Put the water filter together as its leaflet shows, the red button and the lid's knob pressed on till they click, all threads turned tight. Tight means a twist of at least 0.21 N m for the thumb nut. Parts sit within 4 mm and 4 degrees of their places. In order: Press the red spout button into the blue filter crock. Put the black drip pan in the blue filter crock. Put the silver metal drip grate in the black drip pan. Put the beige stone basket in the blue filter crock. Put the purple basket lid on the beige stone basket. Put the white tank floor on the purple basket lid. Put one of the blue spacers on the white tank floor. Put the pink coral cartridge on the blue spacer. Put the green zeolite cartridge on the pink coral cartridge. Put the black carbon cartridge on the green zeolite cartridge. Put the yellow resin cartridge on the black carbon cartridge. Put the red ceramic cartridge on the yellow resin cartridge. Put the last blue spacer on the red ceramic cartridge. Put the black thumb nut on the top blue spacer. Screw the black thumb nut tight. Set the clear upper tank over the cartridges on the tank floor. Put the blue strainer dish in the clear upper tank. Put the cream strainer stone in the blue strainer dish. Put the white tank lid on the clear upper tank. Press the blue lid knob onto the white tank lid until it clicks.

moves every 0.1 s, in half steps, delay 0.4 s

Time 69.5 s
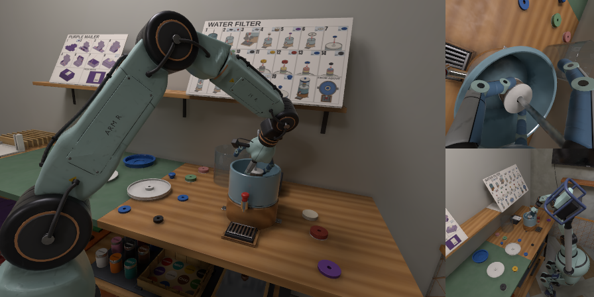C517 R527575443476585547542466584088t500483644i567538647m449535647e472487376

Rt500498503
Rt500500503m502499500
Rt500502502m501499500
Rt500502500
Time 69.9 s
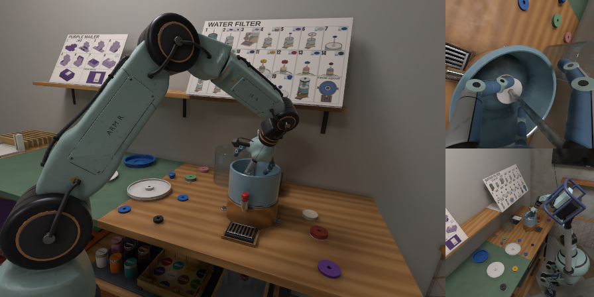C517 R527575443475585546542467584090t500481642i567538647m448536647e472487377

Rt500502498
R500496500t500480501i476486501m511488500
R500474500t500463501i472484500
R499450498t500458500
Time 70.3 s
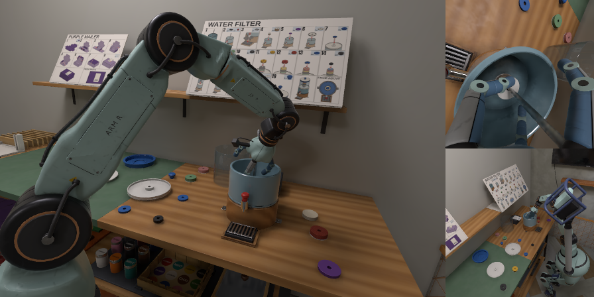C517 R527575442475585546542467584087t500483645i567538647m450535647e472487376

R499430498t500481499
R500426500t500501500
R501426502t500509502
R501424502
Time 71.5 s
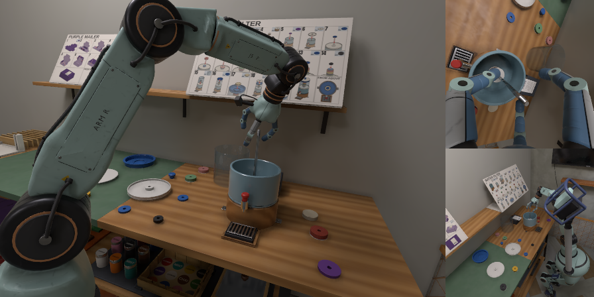C517 R528542440476585546541466584074t500455647i539522647m461523647e466482371

R548566431492496494500
R553566431489500493500
R555566433487502492500
R558566434486502490500
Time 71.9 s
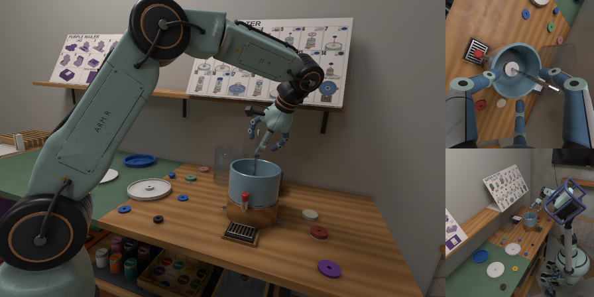C517 R536552425475587542536468588074t500455647i539522647m461523647e472484369

R557566438485502488500
R556568441483502489500
R557568443481502487500
R557570443478500486500
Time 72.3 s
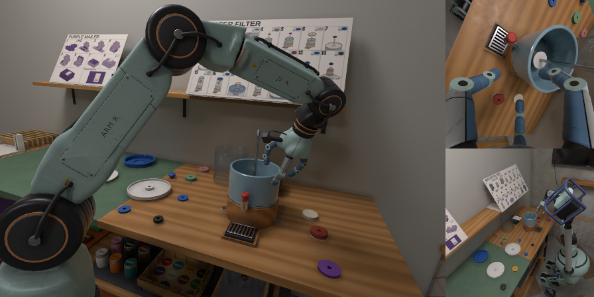C517 R548567410479591535534473590074t500455647i539522647m461523647e481488367

R557572445476498485500
R557572445476498485500
R556574447477498487500
R550572454479498488500
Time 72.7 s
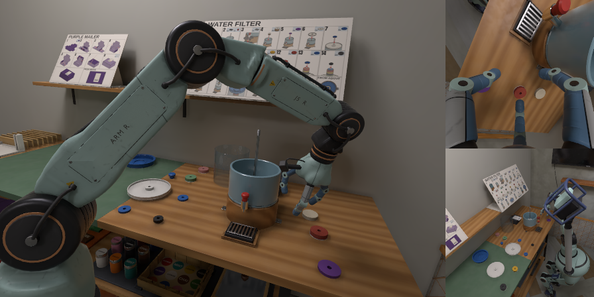C517 R561582396488596524533482593074t500455647i539522647m461523647e489495366

R536566469484500491500
R520554485489500493500
R509530495
R502510499
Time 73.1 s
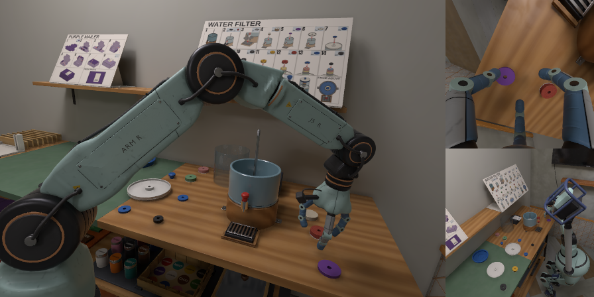C517 R574599383496600507530495595074t500455647i539522647m461523647e498504366

R500500500
hold
hold
R503516501
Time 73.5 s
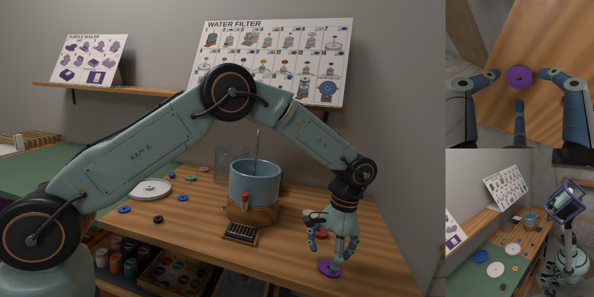C517 R578608380500600500530500595074t500455647i539522647m461523647e501508367

R504532501t500507499i491495499m509495498
R504536501t500503500i497498500m503498500
R503530501t500510498i488493497m512493497
R500518500t500499500i502501500m498501500
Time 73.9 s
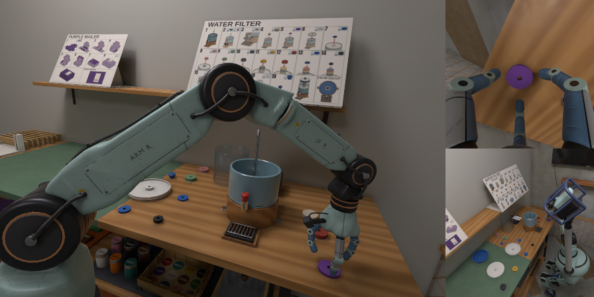C517 R578610380500600500530500595074t500455647i539522647m461523647e501508367

hold
hold
Rm495503502
Rm495502501
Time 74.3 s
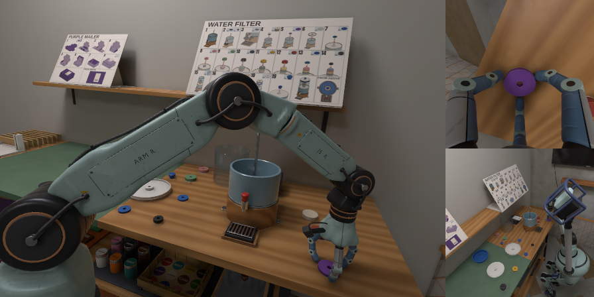C517 R579616380500600500530500595056t500463646i530517645m470518645e503511367

Rm495502501
Rt500506500i495497500m503498501
Rt500512500i490494500m510495500
Rt500512500i490494500m510494500
Rt500501500i498499500m503498499
Rt500503499i494497498m507496498
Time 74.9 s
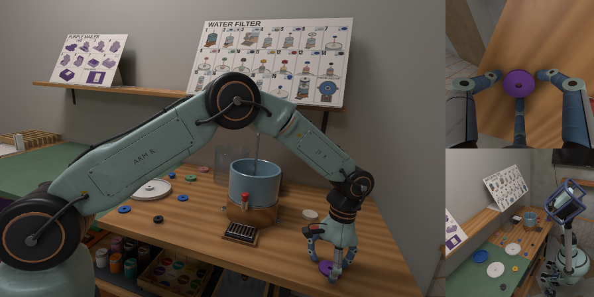C517 R578616380500600500530500595066t500459646i536520646m465520646e503511367

Rt500508497i489494496m512493496
R500502500t500510497i488493496m513493496
hold
Rm513493496
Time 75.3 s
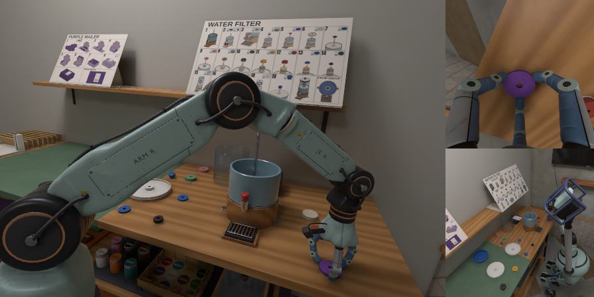C517 R579616380501600500530500595053t500467647i529517646m469518646e503511367

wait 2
R497476503
R493450511
R486430526
R476420542
R470420548501500502500
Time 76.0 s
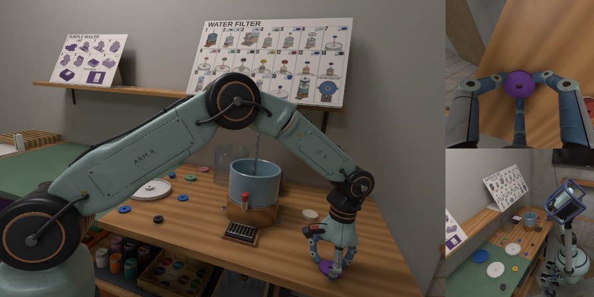C517 R578615380500600500530500595050t500468646i528516646m470517646e503510367

R467422553
R468424555499500503500
R467422558
R466424556
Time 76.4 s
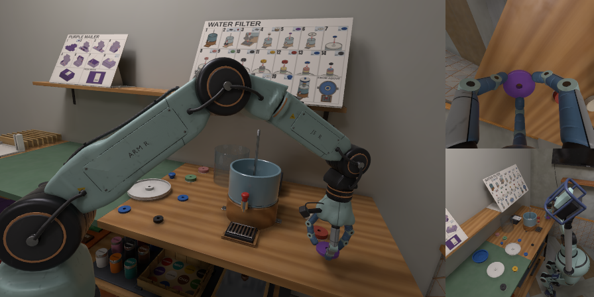C517 R574599387500600500530500595050t500468646i528516646m470517646e495502370

R466424554
R466422556i489495496m512492496
R466424554
R466420556
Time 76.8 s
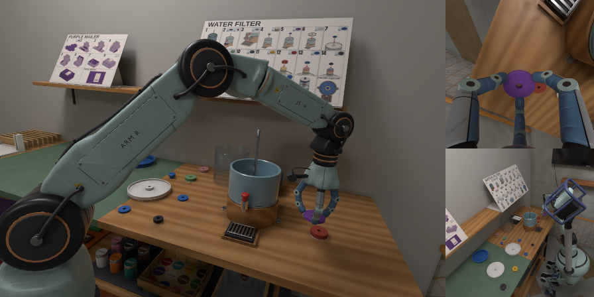C517 R567582399499600500530501595050t500468646i528516646m470517646e487496373

R469422553
R469422553503502501500
R467422553
R466420554500500500500
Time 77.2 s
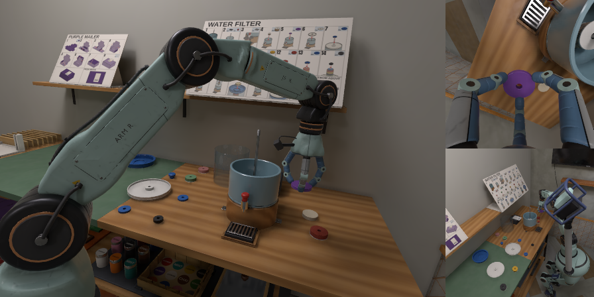C517 R559565411500600500530500595050t500468646i528516646m470517646e481492376

R464422555
R462428555
R460436556
R461460547500498500500
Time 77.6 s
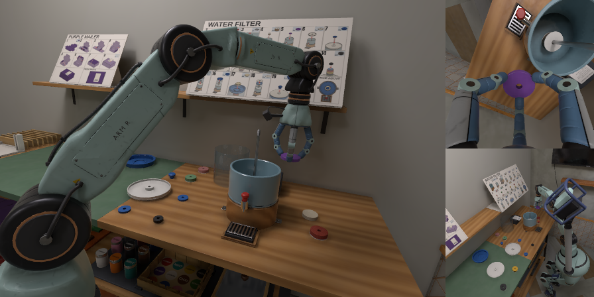C517 R552547423499600501531500595050t500468646i528516646m470517646e478492379

R467484534
R480494517
R494498506
hold
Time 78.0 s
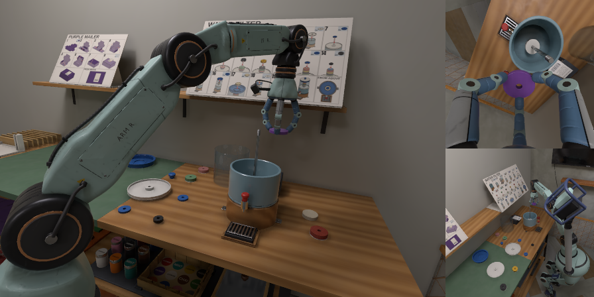C517 R543532435500600500530500595050t500468646i528516646m470517646e477495384

hold
hold
R484506510
R470514519
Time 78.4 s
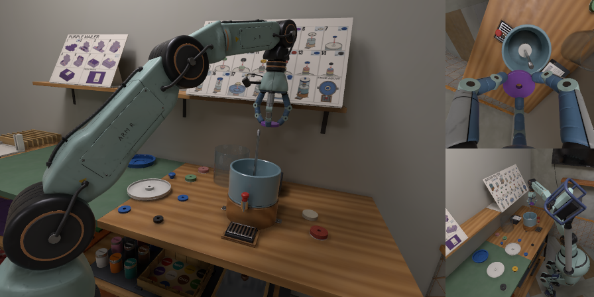C517 R539531438500600500530500595050t500468646i528516646m470517646e476495385

R463518521498500501500
R467518520i490494497m513494497
R480520511
R494516502
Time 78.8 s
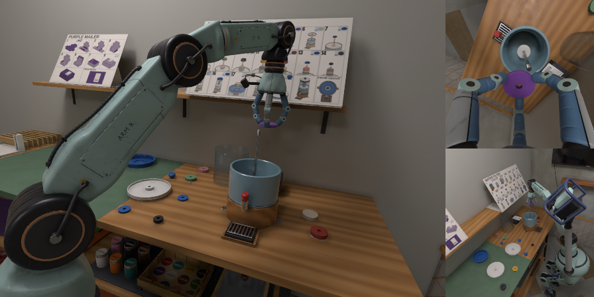C517 R536532440500600500530500595050t500468646i528516646m470517646e473493385

R500510500
hold
R500500500
hold
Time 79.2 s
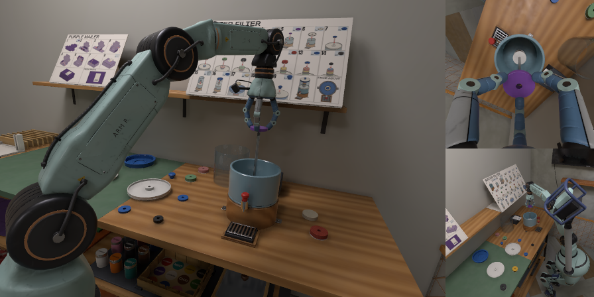C517 R532536443499600499530501595050t500468646i528516646m470517646e470491385

hold
R500518500
R500540500
R500554500
R500558500m512492496
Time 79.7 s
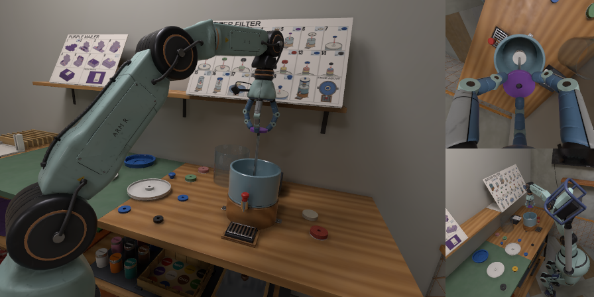C517 R532537443499600500530501595050t500468646i528516646m470517647e470491385

R498560501
R498562501
R500552500
R500538500
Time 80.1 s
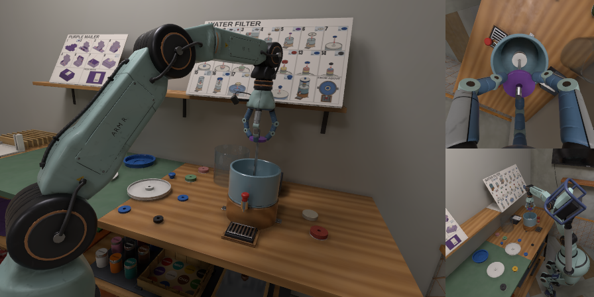C517 R532548443499600499530501595050t500468646i528516646m470517647e469490385

R498520501
hold
hold
R500500500t500507498i492496498m509495497
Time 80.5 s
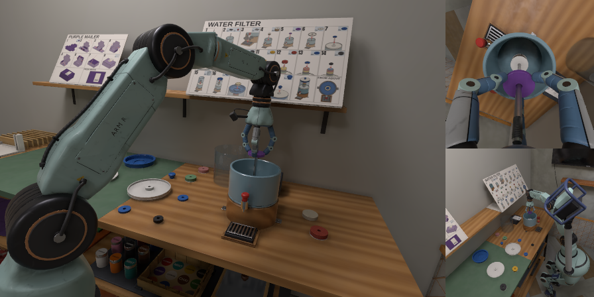C517 R532559443499600499530501595050t500468646i528516646m470517647e468490385

Rt500502499i497499499m503498499
Rt500499500i501500500m499500500
Rt500497500i503501500m498501500
Rt500495500i504502500m496502500
Rt500491500i507504500m494504500
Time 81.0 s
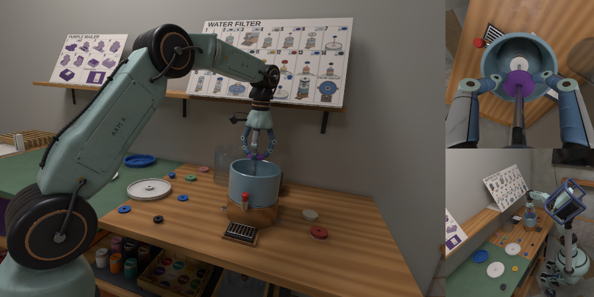C517 R532560443499600500530501596051t500467646i528516646m469517647e468490385

Rt500494500i506504500m496503500
Rm498502500
hold
hold
R500498500
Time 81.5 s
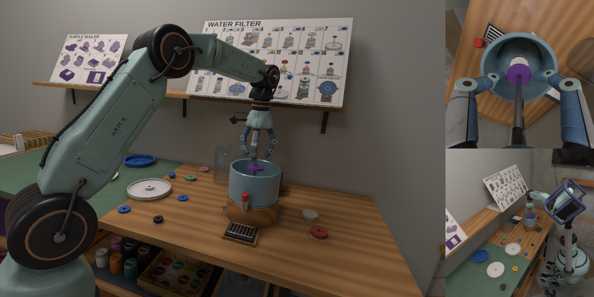C517 R532560443499600500530501595064t500460646i534519646m464520647e468490385

R500482500
R500462500
R500446500
R500438500
R500444500
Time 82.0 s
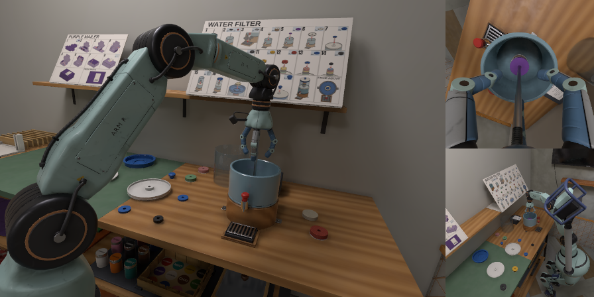C517 R532559443499600499530501595068t500459646i536521646m463521647e468490385

R500460500
R501480502
hold
hold
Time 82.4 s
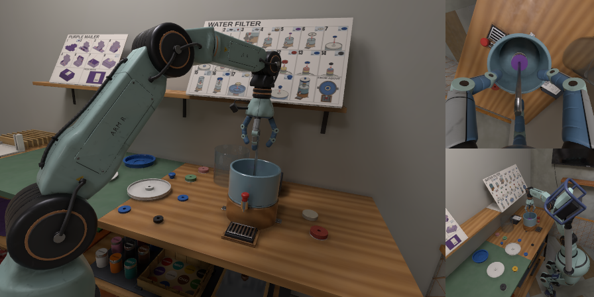C517 R532547443500600500530500595068t500459646i536521646m463521647e468489384

hold
Rt500499500
Rt500494502i505503502m495503502
Rt500482504i516510504m484509503
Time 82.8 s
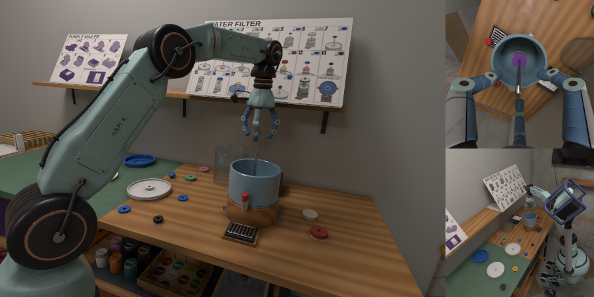C517 R532543443499600500530501595068t500459646i536521646m463521647e469490385

Rt500470502i527516502m473516501
Rt500468498i528517498m472517498
Ri520511497m480512497
Rt500489497
Rt500496499i504502499
hold
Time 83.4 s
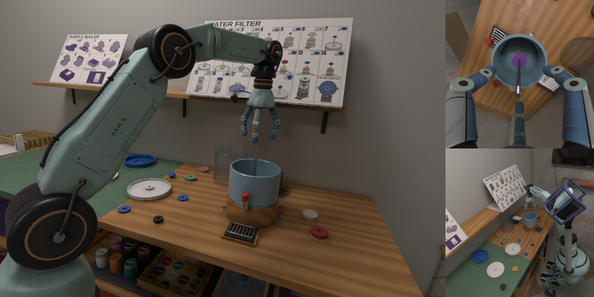C517 R532543443499600500530501595115t500434650i556533650m443533650e469490385

hold
R487492505t500506501i495497500m506497500
R472490510t500513500i490494500m511494500
R453504518t500512500
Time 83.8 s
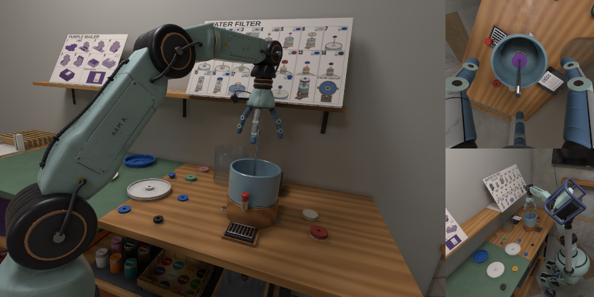C517 R532543443499600500530501595142t500418646i571541647m429541647e469490385

R442526522t500509499i492495499m508495499
R438536523t500506499i492495499m509494499
R438540523t500505500i491495500m509494500
R440540522t500505500i490495500m510494500
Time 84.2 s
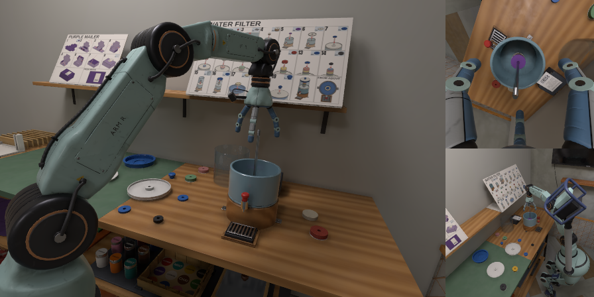C517 R527542445500600500530500595130t500427647i563537648m437537647e465488384

R439542521t500506500i490494500m511494500
R439542521t500508500i490494500m510494500
R438542523t500508500i490494500m511494499
R440540522t500508500i490494496m511494494
